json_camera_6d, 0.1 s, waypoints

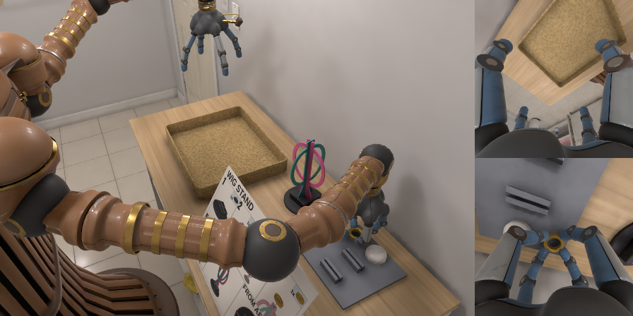R 359 224 1038, 4 77 63, 2 -63 77, 36, tips 0 -27 178, 29 0 178, 0 29 178, -29 0 178. L -92 -361 1265, 4 77 63, 46 55 -70, 195, tips 0 110 179, 110 0 179, 0 -110 179, -110 0 179. Base. Camera 1672, -4 -77 -63
{"right": {"position": [0.359, 0.224, 1.038], "rotation": [-0.999, 0.022, 0.044, 0.020, -0.632, 0.775], "gripper": 0.036, "thumb": [0.000, -0.027, 0.178], "index": [0.029, 0.000, 0.178], "middle": [0.000, 0.029, 0.178], "ring": [-0.029, 0.000, 0.178]}, "left": {"position": [-0.092, -0.361, 1.265], "rotation": [0.887, -0.320, 0.333, 0.460, 0.549, -0.698], "gripper": 0.195, "thumb": [0.000, 0.110, 0.179], "index": [0.110, 0.000, 0.179], "middle": [0.000, -0.110, 0.179], "ring": [-0.110, 0.000, 0.179]}, "base": [0.000, 0.000, 0.000]}

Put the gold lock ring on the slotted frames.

{"right": {"position": [0.357, 0.199, 1.018], "rotation": [-0.999, 0.021, 0.042, 0.020, -0.633, 0.774], "gripper": 0.022, "thumb": [0.000, -0.017, 0.173], "index": [0.013, 0.000, 0.170], "middle": [0.000, 0.012, 0.170], "ring": [-0.012, 0.000, 0.170]}, "left": {"position": [-0.093, -0.361, 1.265], "rotation": [0.887, -0.321, 0.332, 0.460, 0.549, -0.698], "gripper": 0.195, "thumb": [0.000, 0.110, 0.179], "index": [0.110, 0.000, 0.179], "middle": [0.000, -0.110, 0.179], "ring": [-0.110, 0.000, 0.179]}, "base": [0.001, 0.000, 0.000]}
